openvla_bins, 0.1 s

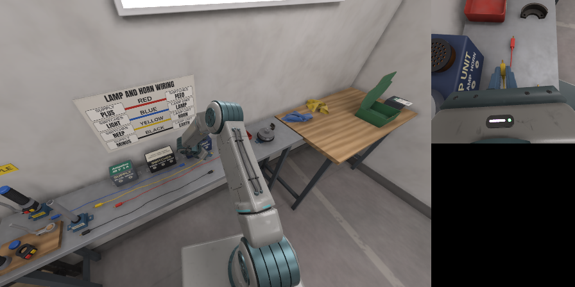R -38 62 974, 51 25 82, 63 55 -56, 11. Camera 778, 0 -71 -70

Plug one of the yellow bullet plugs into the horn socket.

129 127 126 126 117 117 0
